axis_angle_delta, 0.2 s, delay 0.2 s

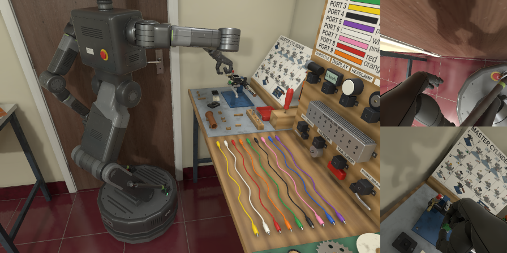R 504 -315 958, 2 1 -100, 74 -67 1, 5, tips 17 33 106, 18 62 108, 6 43 74, -10 41 66, -22 39 59. L -71 258 531, -11 -55 -83, 5 -84 54, 96, tips 15 12 123, 21 -106 124, 4 -106 125, -13 -107 122, -28 -104 102. Base. Camera -740 -973 1484, 68 50 -54, 59 -81 0

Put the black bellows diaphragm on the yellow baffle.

right position: -1.0 4.8 -6.8; rotation: -0.07 0.07 1.00 10.7; gripper: 0.4; thumb: 0.0 0.0 0.1; index: 0.0 0.0 0.0; middle: 0.0 0.0 0.0; ring: 0.0 0.0 0.0; little: 0.0 0.0 0.0
left position: 0.0 0.0 0.0; index: 0.0 0.0 0.0; middle: 0.0 0.0 0.0
base: 0.0 0.0 0.0
